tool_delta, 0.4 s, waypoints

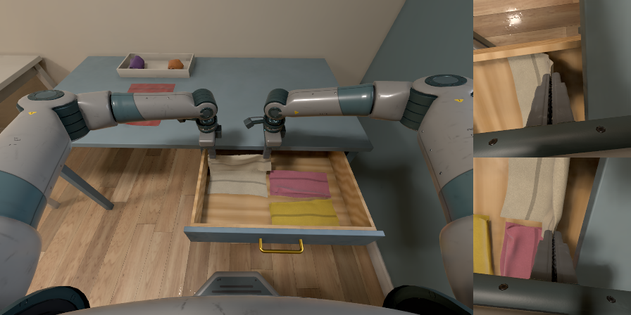R 120 606 483, 0 100 7, 0 -7 100, 2. L -97 607 483, 0 100 7, 0 -7 100, 3. Base. Head 0 52. Camera 1433, 0 79 61, 100 0 0

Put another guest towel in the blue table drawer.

R500515518496500500499 L500516518496500500501 B500500500
